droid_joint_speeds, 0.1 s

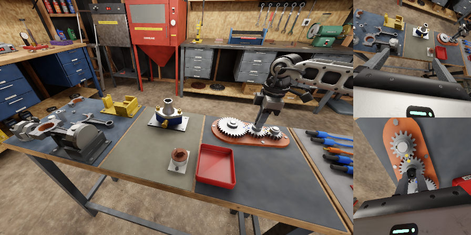R joints 101 62 -103 86 -84 87 141, 476 -385 68, 0 0 -100, -88 48 0, 21. L joints 27 80 37 136 -66 90 31, 299 259 327, 67 -43 -61, -47 -88 10, 110. Torso joints 351. Base. Head -9 37. Camera 126 -13 395, 79 -12 -60, -15 -99 0

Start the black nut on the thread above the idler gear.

[-0.01, 0.00, 0.01, 0.00, -0.01, 0.00, 0.15, 0.89, 0.00, 0.00, 0.00, 0.00, 0.00, 0.00, 0.00, 0.00, 0.000, 0.000, 0.000, 0.00, 0.00, 0.00]
